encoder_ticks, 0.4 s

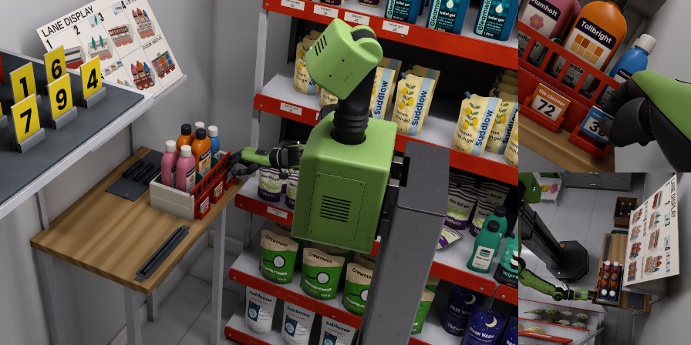R joints -19 53 62 24 58, 414 -557 910, 53 2 -85, 85 -10 52, 0, tips 19 58 117, 22 70 127, 4 69 125, -10 38 59. Torso joints 851. Base. Camera -16 1077 2125, 17 -80 -58, -96 -26 7
1828,2646,2756,2326,2706,0,19,58,117,22,70,127,4,69,125,-10,38,59,851,0,0,2048

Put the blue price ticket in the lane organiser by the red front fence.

1849,2620,2728,2337,2676,0,20,61,115,21,66,127,4,69,125,-10,38,59,851,0,0,2048
